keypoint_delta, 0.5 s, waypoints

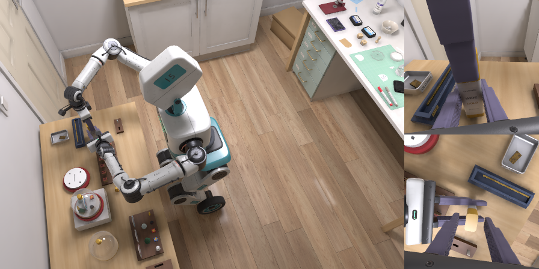R -569 1410 885, 0 100 0, -57 0 82, 50. L -583 1494 902, -53 42 74, 81 0 58, 33. Base. Camera 1537, 1 86 51, 100 -1 0

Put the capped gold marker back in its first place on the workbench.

R494403520511501483488501515 L494442495467500480490500483 B500500500
